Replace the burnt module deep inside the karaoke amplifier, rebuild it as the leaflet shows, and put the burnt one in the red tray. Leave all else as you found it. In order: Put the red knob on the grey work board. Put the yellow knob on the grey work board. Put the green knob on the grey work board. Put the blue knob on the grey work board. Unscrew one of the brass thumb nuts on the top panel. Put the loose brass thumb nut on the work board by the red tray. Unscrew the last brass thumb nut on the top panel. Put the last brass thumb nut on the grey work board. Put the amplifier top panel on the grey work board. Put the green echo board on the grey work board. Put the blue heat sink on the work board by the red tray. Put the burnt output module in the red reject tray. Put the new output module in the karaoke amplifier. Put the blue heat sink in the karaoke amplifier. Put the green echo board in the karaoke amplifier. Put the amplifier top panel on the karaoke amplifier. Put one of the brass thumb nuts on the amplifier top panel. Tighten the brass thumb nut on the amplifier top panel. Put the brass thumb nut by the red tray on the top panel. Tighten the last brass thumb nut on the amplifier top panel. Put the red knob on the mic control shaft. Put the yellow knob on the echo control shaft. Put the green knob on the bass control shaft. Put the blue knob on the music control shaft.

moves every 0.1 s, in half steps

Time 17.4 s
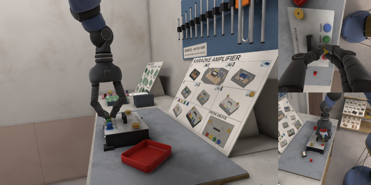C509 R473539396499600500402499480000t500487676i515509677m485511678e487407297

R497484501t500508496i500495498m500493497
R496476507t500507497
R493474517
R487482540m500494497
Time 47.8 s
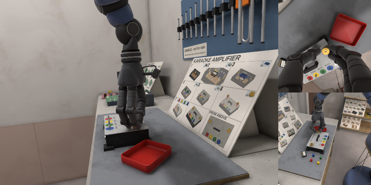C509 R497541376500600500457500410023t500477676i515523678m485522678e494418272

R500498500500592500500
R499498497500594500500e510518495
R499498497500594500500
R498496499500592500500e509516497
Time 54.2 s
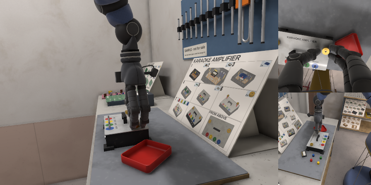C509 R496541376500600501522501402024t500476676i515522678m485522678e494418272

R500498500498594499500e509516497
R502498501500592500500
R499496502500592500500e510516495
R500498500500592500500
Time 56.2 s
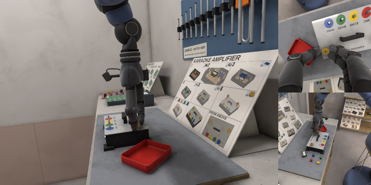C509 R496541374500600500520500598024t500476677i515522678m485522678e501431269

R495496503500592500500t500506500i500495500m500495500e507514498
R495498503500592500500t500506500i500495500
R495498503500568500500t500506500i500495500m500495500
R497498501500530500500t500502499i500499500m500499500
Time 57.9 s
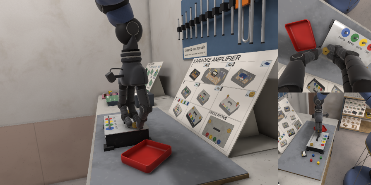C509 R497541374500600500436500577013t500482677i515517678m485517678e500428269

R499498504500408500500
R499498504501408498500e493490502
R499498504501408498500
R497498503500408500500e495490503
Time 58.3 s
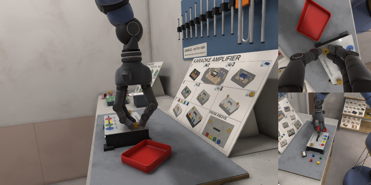C509 R497541375500600500401500516013t500482677i515517678m485517678e498425270

R497498503500408500500
R497498503501406498500e494490500
R497498503501408498500
R496498505500408500500e494490505
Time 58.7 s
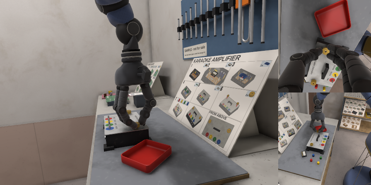C509 R497541375500600500415500448013t500482677i515517678m485517678e497422271

R495498503500408500500
R495498503501408498500e493488502
R495498503501408498500
R495498503500408500500e492490504
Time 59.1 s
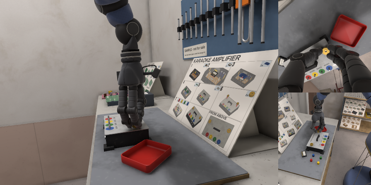C509 R497541376500600500470500405013t500482677i515518678m485517678e495419273

R496498501500408500500
R494498500500408500500e491490501
R496498501500406500500
R496498499500406500500e493488502
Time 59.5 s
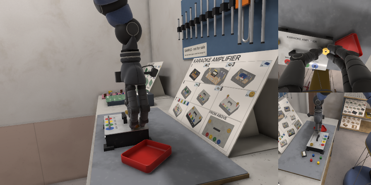C509 R496541376500600500540500408013t500482677i515517678m485517678e492415274

R496498499500408500500
R496498499501408498500e491488501
R496498499501408498500t500507497i500495498m500495498
R496498499500408500500t500502499i500498499m500498499e489488501
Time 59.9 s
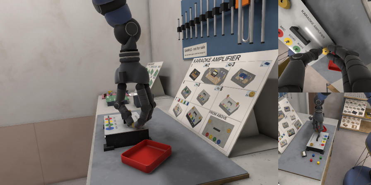C509 R496541376500600500590500457013t500482677i515517678m485517678e490412274

R496500499500412500500t500499500i500501500m500501500
R498498499t500498500i500502500m500502500
R497498501500506500500t500497500i500504500m500504500
R497498503500550500500t500496500i500504500m500505500e529538488
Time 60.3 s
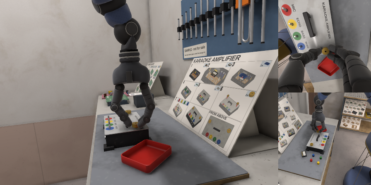C509 R496541375500600500600500492017t500480677i515519678m485519678e489411275

R499498504500578500500t500496500m500505500
R499500502500590500500m500502500
R497496503500592500500m500499500
R499496504500594500500m500499500
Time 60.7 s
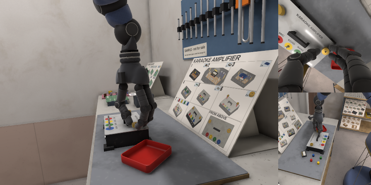C509 R496541376500600500573500431025t500476677i515522678m485523678e494418272

R499498502500594500500e511516497
R500500500500592500500
R501496503500592500500
R501496503500592500500e509518497
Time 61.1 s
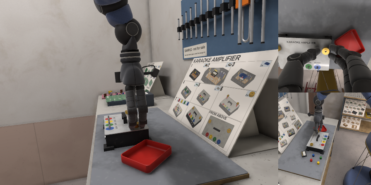C509 R497541376500600501509501400025t500476677i515523678m485523678e496421272

R500498500500592500500
R500498500500590500500t500500499e501502496
R500498500500588500500e499496502
R498496499500590500500
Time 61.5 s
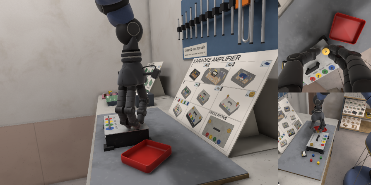C509 R497541376500600501443501418025t500476676i515523678m485523678e497422271

R498498499500592500500e509518497
R501498498500592500500
R499496497500592500500e508514496
R497498497499592502500
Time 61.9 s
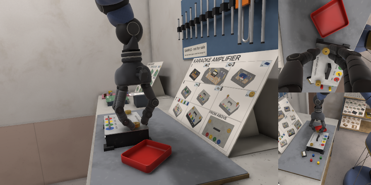C509 R498541375501600500403501475025t500476676i515523678m485523678e498425270

R496498499499594502500e509516497
R498498499500594500500
R496496499500592500500e508516496
R496498499500592500500
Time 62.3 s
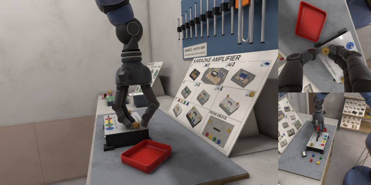C509 R497541375500600500411500545025t500476676i515523678m485523678e500428269

R496498499500592500500e508514496
R496498499500592500500
R494498500500592500500
R494498500499592502500e507514498
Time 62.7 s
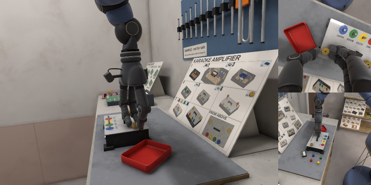C509 R497541374500600500454500589025t500476676i515523678m485523678e502431269

R496498501499592502500
R496496501500592500500e505514497
R496498501500594500500t500504500i500495500m500495500
R496498501500594500500e507514498
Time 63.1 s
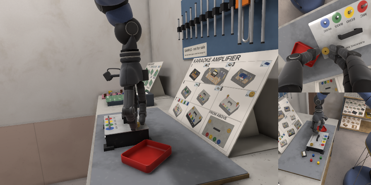C509 R496541374500600500532500595023t500476676i515522678m485522678e503433269

R495498503500590500500t500504500i500495500m500495500
R495496503500560500500t500504500i500499500m500495500
R497498501500522500500t500501500i500499500m500499500
R498498499t500503499i500497499m500496499
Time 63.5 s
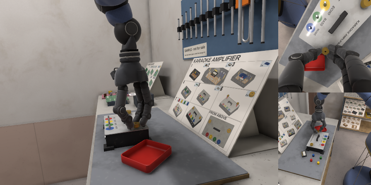C509 R496541375500600500570500571016t500480677i515518678m485518679e504435269

Rt500506497i500494497m500494497
R497498501500498500500t500508497i500493497m500493497
R498498499500468500500e496496499
R498496499500430500500i500493498m500494498
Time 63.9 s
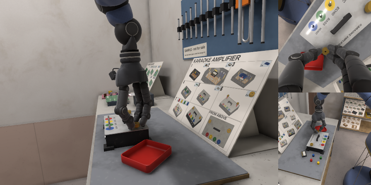C509 R496541374500600500557500582014t500481676i515517678m485517678e503434269

R498496499500412500500
R500496500501408498500e494492498
R500496500501406498500
R500496500500408500500e496490501
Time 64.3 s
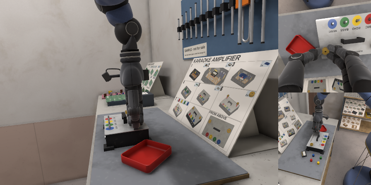C509 R496541374500600500498500600014t500481676i515517678m485517678e502432269

R500498500500408500500
R499498502501408498500e494490500
R499496502501408498500
R499496502498408499500
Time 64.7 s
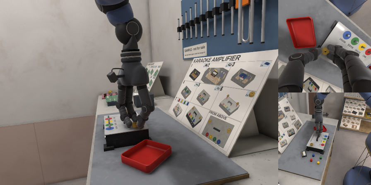C509 R497541374500600500427500568014t500481676i515517678m485517678e500429269

R501498503498408499500e496490505
R499498504501408498500
R499498504501408498500e494490500
R499498504500406500500
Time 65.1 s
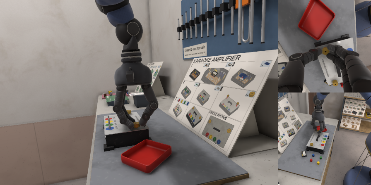C509 R497541375500600500401500513013t500481676i515517678m485517678e499426270

R499496504500406500500e493490502
R499498504500408500500
R497498503501408498500e496490501
R497496503501408498500
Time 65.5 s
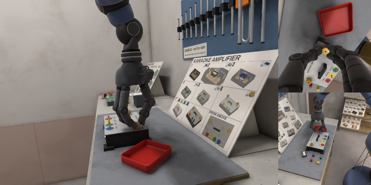C509 R497541375500600500417500444013t500481676i515517678m485517678e497423271

R497498503500408500500e493490502
R497498503500408500500
R495496503501408498500e493488502
R495498503501408498500
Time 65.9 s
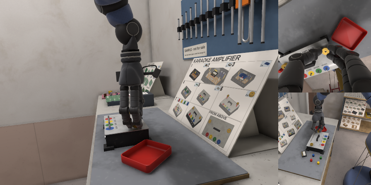C509 R497541376500600500482500402013t500481676i515517678m485517678e496420272

R495498503500408500500e493488502
R496498501500408500500
R496498501500408500500e492490499
R496498501500408500500
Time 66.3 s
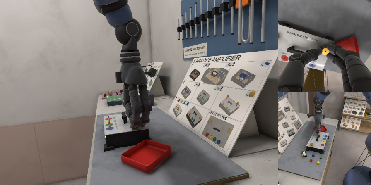C509 R496541376500600500550500414013t500481676i515517678m485517678e493417273

R496498501500408500500e492488499
R496498499500406500500
R494498498500406500500t500505499i500496499m500496499e491488501
R496498499500408500500t500501500i500499500m500499500
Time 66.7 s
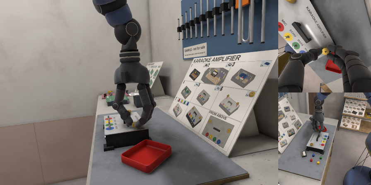C509 R496541375500600500595500468014t500481676i515517678m485517678e491413274

R496498499500418500500t500499500i500501500m500501500
R496498501500462500500t500498500i500503500m500503500
R497498501500516500500t500497500i500503500m500504500e503504499
R499498504500558500500
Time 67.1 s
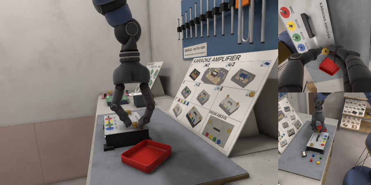C509 R496541375500600500599500487019t500479676i515520678m485520678e490412274

R499498504500582500500e512516495
R499498502500590500500i500502500m500501500
R499498502500592500500t500499500m500501500
R499498502500594500500e512518495
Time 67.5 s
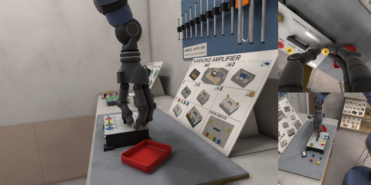C509 R496541376499600500563501423023t500477676i515522678m485522678e493416273

R499498502500594500500t500499500
R499496502500592500500
R499496502500592500500e511516497
R500498500498592499500
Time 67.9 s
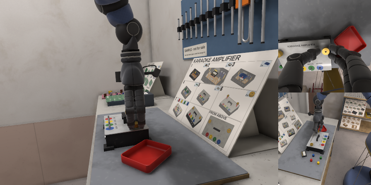C509 R497541376500600500497500400024t500476676i515522678m485522678e495419272

R500498500498592499500
R500498500500592500500e511520493
R500498500500594500500
R498498499500594500500e508516496
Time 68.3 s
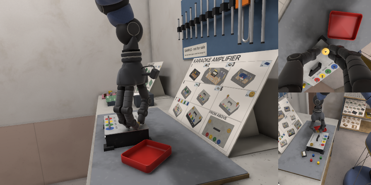C509 R497541376500600500439500421024t500476676i515522678m485522678e497423271

R500498500500592500500
R498496499500592500500
R499498497500592500500e509516497
R499498497500592500500
